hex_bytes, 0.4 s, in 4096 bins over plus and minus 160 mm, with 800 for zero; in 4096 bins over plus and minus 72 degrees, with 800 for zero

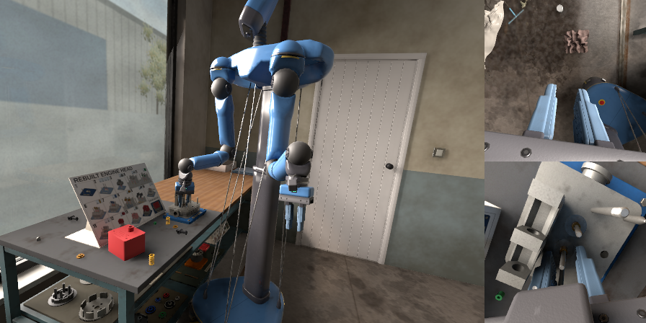R -279 455 1167, -6 98 18, 95 0 31, 28. L 186 300 659, 2 98 -18, -84 11 53, 24. Base. Camera 527, 1 17 99, 100 -8 0

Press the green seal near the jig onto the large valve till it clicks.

81E7FC766800800800B4F800800800800800800BE1800800800
